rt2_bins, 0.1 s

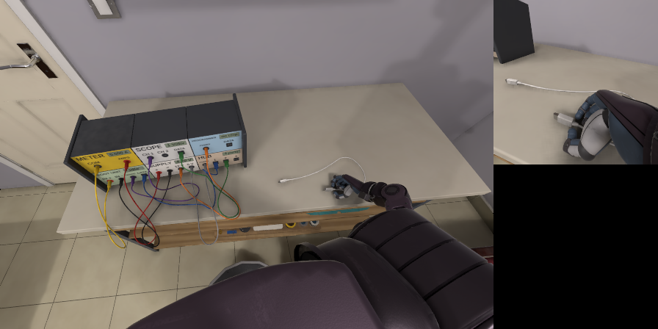R 291 -438 802, 16 51 -85, 94 -33 -2, 9, tips 14 24 91, 15 55 91, 5 37 62, -8 34 55, -18 33 50. Base. Head -21 58. Camera 114 -29 1478, 50 -19 -85, -36 -93 0

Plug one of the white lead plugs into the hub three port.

0 129 128 128 128 128 128 238 128 131 128 128 124 128 128 128 128 128 128 128 128 128 128 128 128 128 128 128
